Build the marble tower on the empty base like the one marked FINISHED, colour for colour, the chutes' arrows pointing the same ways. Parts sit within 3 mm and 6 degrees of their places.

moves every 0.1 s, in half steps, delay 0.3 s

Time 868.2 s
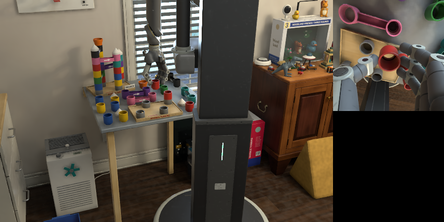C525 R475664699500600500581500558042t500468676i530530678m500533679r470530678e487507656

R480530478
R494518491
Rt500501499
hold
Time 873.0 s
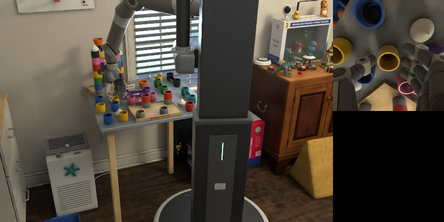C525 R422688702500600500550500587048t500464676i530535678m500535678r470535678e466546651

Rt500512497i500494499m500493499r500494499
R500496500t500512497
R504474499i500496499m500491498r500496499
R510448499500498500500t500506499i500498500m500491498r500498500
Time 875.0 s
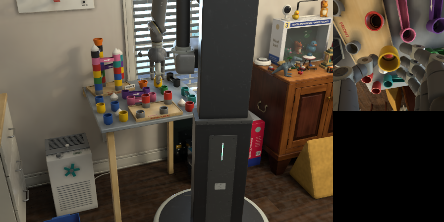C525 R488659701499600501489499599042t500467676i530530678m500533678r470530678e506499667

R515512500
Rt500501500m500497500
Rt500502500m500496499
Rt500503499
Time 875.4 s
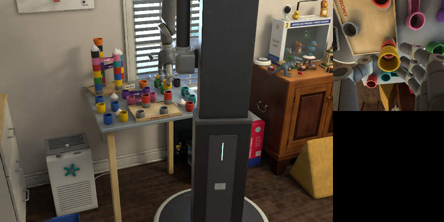C525 R497662701499600500482500598042t500467676i530530678m500533678r470530678e511500671

R500502500
R500510500502500499500t500503499
R499520498
R499524498
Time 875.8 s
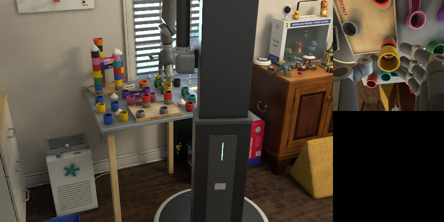C525 R497662701500600500482500598042t500467676i530530678m500533678r470530678e511500671

R500520500
R500518500t500503500i500499500r500499500
R500514500
R500512500
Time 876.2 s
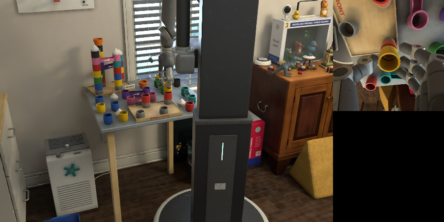C525 R497667701500600500482500598042t500467676i530530678m500533678r470530678e509503673

R500508500
R502504499t500502499i500501500r500501500
Rm500497500
Rt500501500
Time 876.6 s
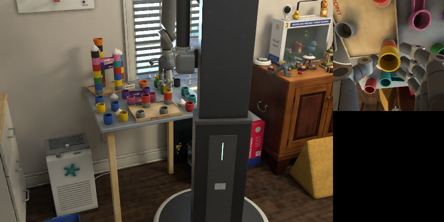C525 R497669701500600501482499598042t500467676i530529678m500533678r470529678e509506675

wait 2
R500500500t500501500m500499500
Rt500499500m500501500
R500498500t500498500i500502500m500502500r500502500
R500494500t500496500i500504500m500504500r500504500
R501478502t500495500i500505500m500505500r500505500
R500460508500498500500t500493500i500507500m500505500r500507500
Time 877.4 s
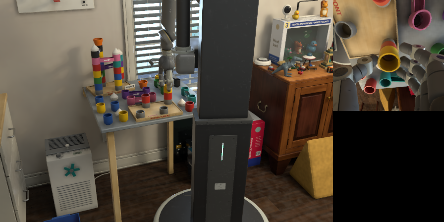C525 R497669701500600501482499598045t500466676i530530678m500534679r470530678e509505675

R495456535500494500500i500506500r500506500
R490464563501488498500
R486476587500474494500
R482488596502462491500
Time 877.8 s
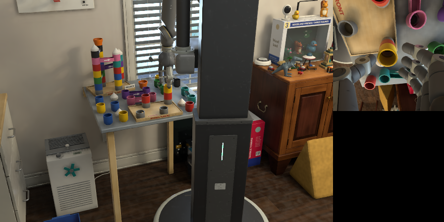C525 R497662704500600501480499598055t500460676i530537678m500539679r470537678e511501672

R483494602504456493500
R483500600504452493500e493540527
R485504599504452493500e491544527
R483508600506452492500e496548530
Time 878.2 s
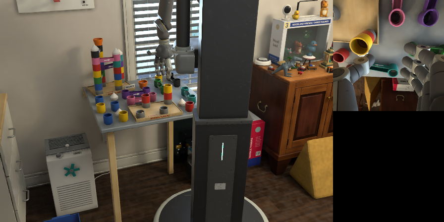C525 R493659724504600503456499590057t500459676i530539678m500540678r470539678e510505675

R483510600509452494500
R485512599509452496500
R485514599509452496500
R483516600509452496500
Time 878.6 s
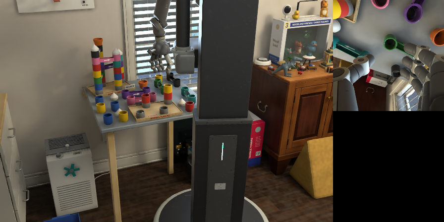C525 R489660747508599509426500567058t500459676i530539678m500540678r470539678e510516682

R482520598510452497500
R486524597512452499500
R486530595512450499500
R485534591510452499500
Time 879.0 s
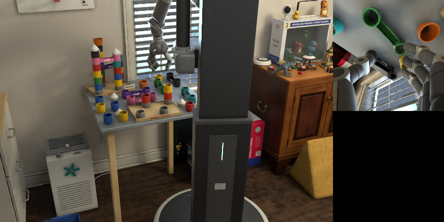C525 R486664769507598517407501536058t500459676i530539678m500540678r470539678e513530690

R486538580511458501500
R489538567509464502500
R494536541507478502500
R497532521504490501500
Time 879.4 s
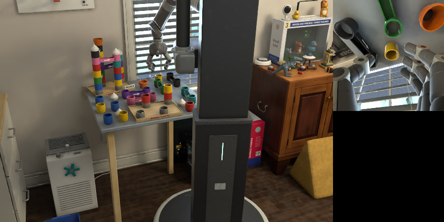C525 R483671789501597525400500501058t500459676i530539678m500540678r470539678e517549697

R498518509
hold
hold
hold
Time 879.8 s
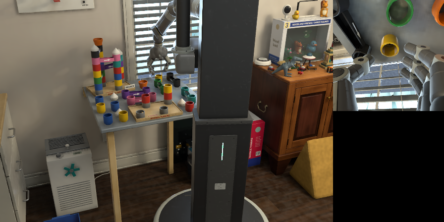C525 R482678795498596527400501490058t500459676i530539678m500540678r470539678e519562698

R498514499
R498530499501502502500
R499538498
R500534500t500501499m500499499
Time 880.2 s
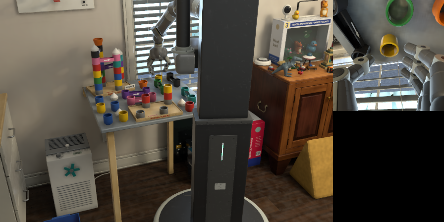C525 R482678795498596527400500490058t500459676i530539678m500540678r470539678e519563698

R500526500t500504499i500498500m500497499r500498500
R500520500t500504500i500497500m500496500r500497500
R500514500t500505500i500495500m500495500r500495500
R500508500t500504500i500495500r500495500
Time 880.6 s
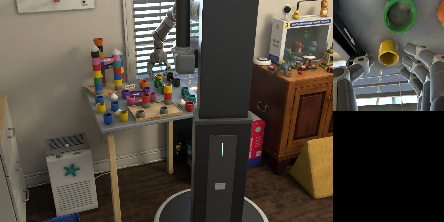C525 R481686795497596527400500491055t500460676i530539678m500538678r470539678e518570697

Rt500505500i500495500m500495500r500495500
R500500500t500501500i500499500m500500501r500499500
Rt500507499i500497500m500496500r500497500
Rt500513497i500494499m500493498r500494499
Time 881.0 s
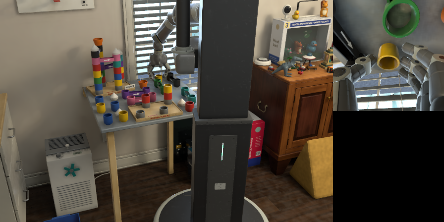C525 R481688795497596527400499491046t500464676i530534678m500534678r470534678e518573697

R502496499t500516495i500492498m500491497r500492498
R501474498t500511497i500495499m500491498r500495499
R500446494t500507499i500497500r500497500
R502422483500502500500t500503500i500500501m500490499r500500501
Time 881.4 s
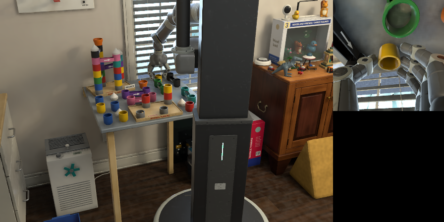C525 R481688795497596527400499491041t500470675i530528677m500535678r470528677e518572697

R503412466500504500500t500500501i500502501m500492499r500502501
R503410448500510500500i500503501m500493499r500503501
R504416429498516499500t500499500
R506428414498520499500i500503500m500495499r500503500
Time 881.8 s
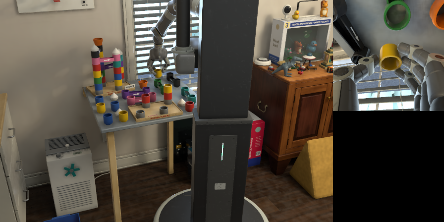C525 R482673791497596528400499492042t500470675i530526677m500535679r470526677e519550697

R506442405498522499500
R506452399498524499500t500501500
R507460395498524499500
R506468391498524499500t500502500m500495499
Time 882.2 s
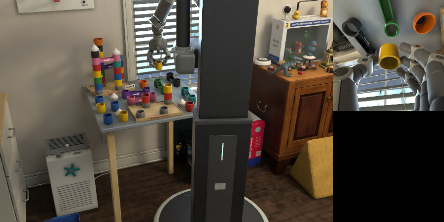C525 R483657773501596528400499506043t500467676i530530678m500534679r470530678e515523689

R506474389498524499500t500503499
R506482389499524498500
R508488388499526498500
R507492386498524499500
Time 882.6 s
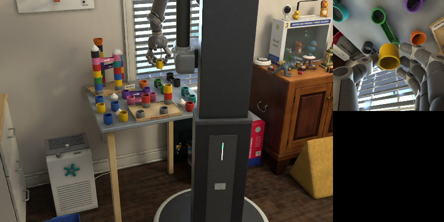C525 R485649750506596527403499524043t500467676i530530678m500533679r470530678e508506674

R506496389498524499500i500499500r500499500
R506502389498524499500
R506508389499524498500t500503499
R508512388499524498500
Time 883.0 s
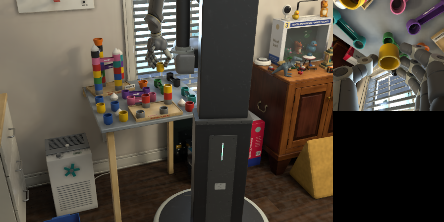C525 R487647725511596526409499542042t500467676i530530678m500533679r470530678e500497659

R508518388498524499500
R508524390498524501500
R507532395500522500500
R506542399499522498500
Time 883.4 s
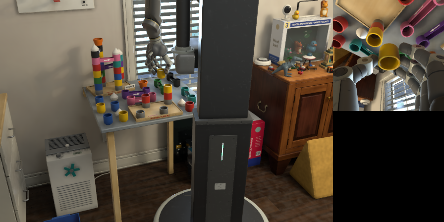C525 R488649700515596523418499558042t500467676i530529678m500533679r470529678e491494644

R506552403498522499500
R506562420498520499500
R505568441500514500500
R502560462500508500500
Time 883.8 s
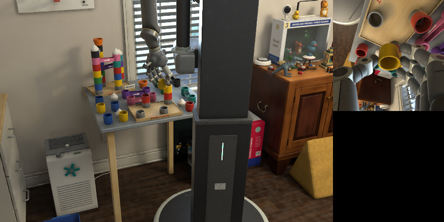C525 R490658678519596520430499571042t500467675i530529678m500533679r470529678e480498632

R502546483498504501500
R501526496
hold
hold
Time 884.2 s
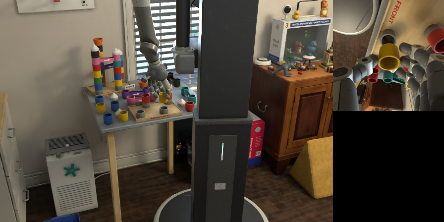C525 R491671669521596518435500576042t500467675i530529678m500533679r470529678e471510630

hold
hold
R502510499502500501500
R501520498
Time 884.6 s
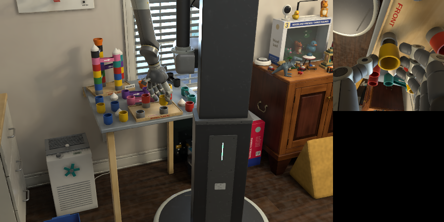C525 R491672668521596518435500576042t500467675i530529678m500533679r470529678e471511631

R501522498
R500520500
R501518502
R500514500
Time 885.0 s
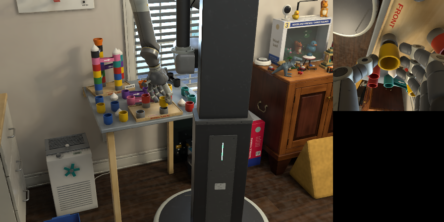C525 R491676668521596519435499576042t500467675i530529678m500533679r470529678e469514631

R500510500
R500508500
hold
hold
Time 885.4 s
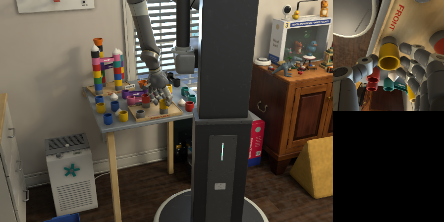C525 R491679668521596519435499576042t500467675i530529678m500533679r470529678e467517631

Rt500502500m500496499
Rt500501500m500499500
R500498500t500499500i500501500m500501500r500501500
R499496498t500498500i500503500m500502500r500503500
R495482497t500496500i500504500m500503500r500504500
R484468494t500495500i500505500m500504500r500505500
R455472485499498502500t500493500i500507500m500505500r500507500
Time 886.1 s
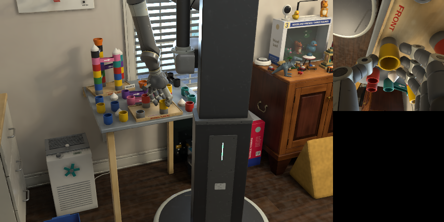C525 R491679668520596519435499576045t500466676i530530678m500535679r470530678e467517631

R425486476497494503500i500506500r500506500
R406494471495486505500
R398496467492480508500
R396498467490480509500i500501500
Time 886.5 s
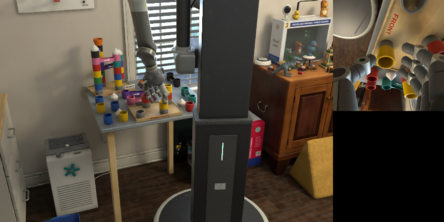C525 R481674665519597518434499575055t500460676i530537678m500539679r470537678e469512627

R394500468488480509500
R394502466488478509500
R396502467488478509500
R398504467488478509500
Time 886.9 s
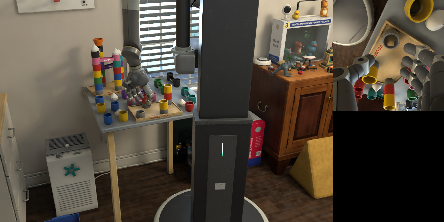C525 R458674658511598514423499564057t500459676i530539678m500540679r470539678e469511626

R399506469487480507500r500501500
R406508471487480507500
R417508474489482507500
R441510480493488504500
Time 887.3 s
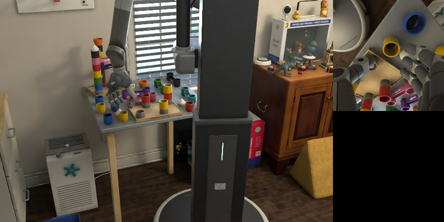C525 R435675650504600506414500550058t500459676i530539678m500540679r470539678e468515630

R462512487495496503500
R482508494
R496502501501500502500
hold
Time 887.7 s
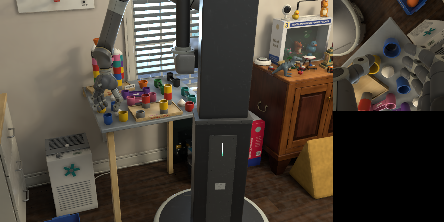C525 R421677645501600500409500542058t500459676i530539678m500540679r470539678e466521634

hold
R500514500
R500528500
R501536498
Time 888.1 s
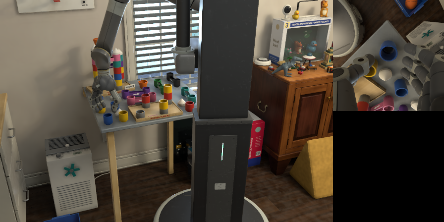C525 R420677645500600501409500542058t500459676i530539678m500540679r470539678e466521633

R500532500m500499499
R502528499t500503500i500499500m500497499r500499500
R500520500i500497500m500496499r500497500
R500514500t500505500i500496500m500495500r500496500
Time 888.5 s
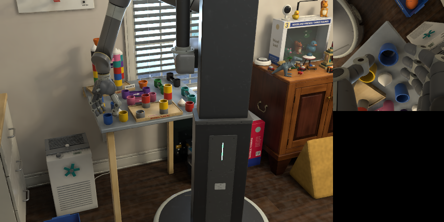C525 R420684645500600500409500542057t500459676i530539678m500540678r470539678e464527634

R500508500t500504500i500496500r500496500
Rt500505500i500496500m500496500r500496500
Rt500505500i500496500m500496500r500496500
Ri500496500r500496500
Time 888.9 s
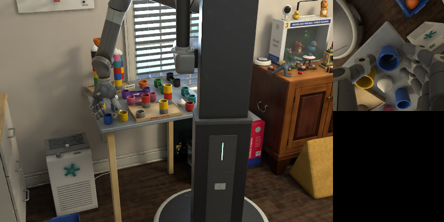C525 R420688645500600501409500542049t500463676i530536678m500535678r470536678e463530634

Rt500503499i500499500r500499500
R502496501t500509497i500496499m500495499r500496499
R502472501t500515496i500494499m500492498r500494499
R502446501500498500500t500512497i500495499r500495499
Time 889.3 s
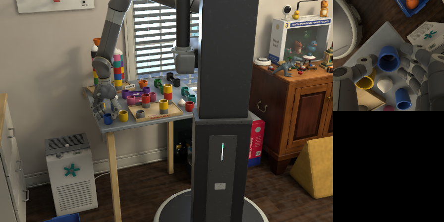C525 R420688645500600501409500542043t500466676i530532678m500533678r470532678e463530634

R516422506500492500500i500496500m500490498r500496500e529432499
R540416510500486500500t500506499m500490498e541420506
R568432521498470501500t500503500i500500501m500491499r500500501e550426524
R593456529499454498500t500501501i500502501m500492499r500502501e554440540
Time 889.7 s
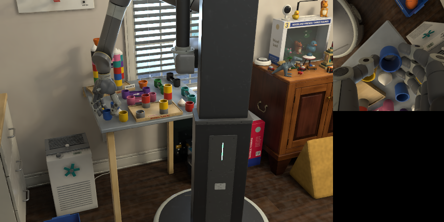C525 R422677646500600501408499540040t500471674i530527677m500535678r470527677e466520634

R604482533499448498500t500500501i500503500m500493499r500503500e550460549
R606500532499448498500i500503500m500494499r500503500e542476551
R599514530499448498500t500501499m500495499
R586520527499452498500t500501499i500502500m500496499r500502500
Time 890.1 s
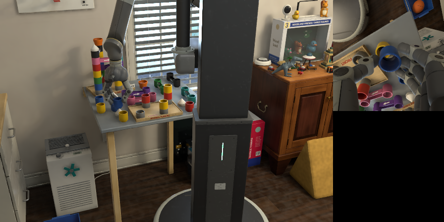C525 R440667652499600500401499510042t500469676i530527678m500534678r470528678e478506641

R563522519499466498500
R538520511499482498500t500501500
R518512506t500502500m500495499
Rt500504499i500499500r500499500
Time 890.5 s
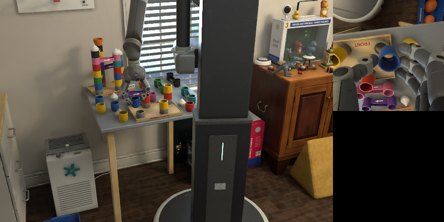C525 R459671657499600500403499476042t500467676i530530677m500533678r470530677e483506650

R500500500m500495499
hold
R500502500t500503499
R500510500501500502500m500496499
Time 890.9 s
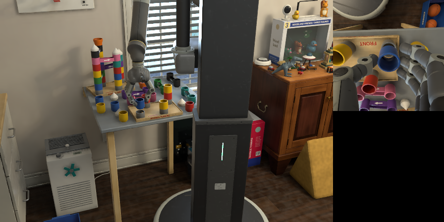C525 R461672658500600500404500474042t500467676i530530677m500533678r470530677e483507652

R499518498
R501522498502500501500i500501500
R500520500t500502500m500495499
R502518499
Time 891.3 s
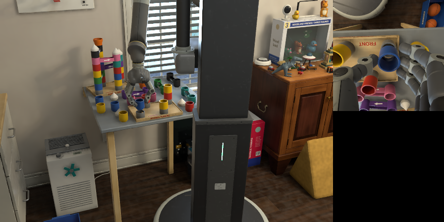C525 R461674658499600500404499474042t500468676i530529677m500533678r470530677e482509651

R500514500
R500510500t500503499
R500508500
hold
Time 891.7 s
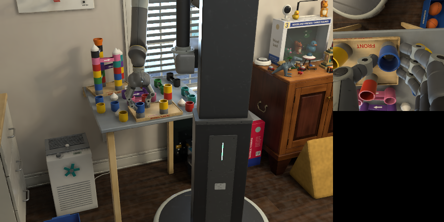C525 R461679658499600501404499474042t500467676i530530677m500532678r470530677e479512650

hold
Rm500497499
Rt500501500m500499500
R502498499t500499500i500501500m500501500r500501500
R500494500t500498500i500503500m500502500r500503500
R501478502t500496500i500504500m500503500r500504500
R503460510t500501500i500499500m500499500r500499500
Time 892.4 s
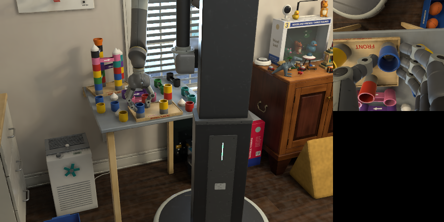C525 R461679658499600501404499474042t500467676i530530677m500533678r470530677e478513650

R510454537t500501500i500498500m500497500r500498500
R518462568i500498500r500498500
R522474591498498501500r500500501
R523482602i500501501
